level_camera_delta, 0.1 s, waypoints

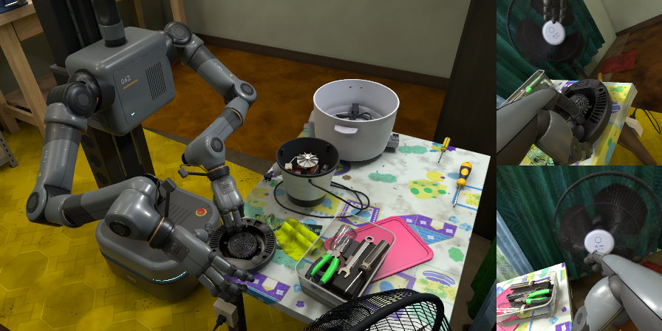R -81 673 541, 65 66 39, 49 3 -87, 96, tips 16 -37 106, 32 130 106, 6 131 107, -20 130 104. L -108 847 785, 5 99 -9, -47 10 88, 30, tips 18 -24 123, 26 -71 125, 6 -70 124, -14 -43 56. Camera 873, -4 63 78, 100 6 0

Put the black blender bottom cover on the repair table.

R500500501500499500500t500500500i500499501m500500500r500500500 L500500500500500500506t500505500i500495500m500495500r500501502
